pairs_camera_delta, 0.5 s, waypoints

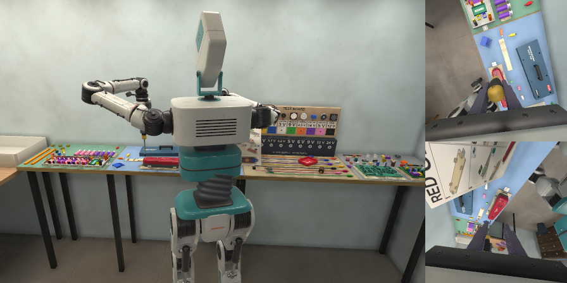R -116 -83 1536, -68 73 10, 24 35 -91, 44. L -384 -66 1503, -2 94 35, 21 -34 92, 35. Base. Camera 712, 2 -93 -35

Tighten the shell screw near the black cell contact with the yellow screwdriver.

R: position x=+0 y=+0 z=+0 rotation rx=+0.0 ry=+0.1 rz=+0.0 | L: position x=+0 y=+6 z=+4 rotation rx=+0.6 ry=-23.9 rz=-9.1 grip=-34
